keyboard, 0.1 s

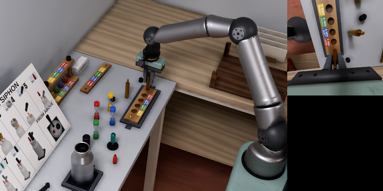R 118 1283 1532, 0 100 0, -91 0 41, 16. Camera 1354, 5 67 74, 100 -8 0

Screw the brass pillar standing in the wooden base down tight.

> e12 x16
